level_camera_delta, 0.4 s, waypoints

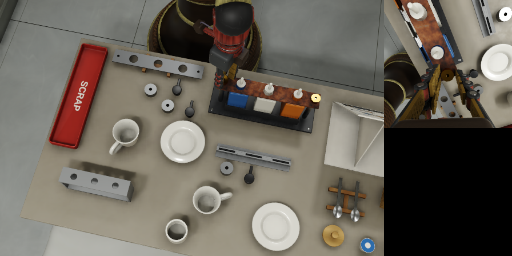R 88 1067 532, 0 100 0, -55 0 -83, 29. Camera 1221, 0 94 34, 100 0 0

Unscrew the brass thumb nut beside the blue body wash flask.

R500501501500608500500
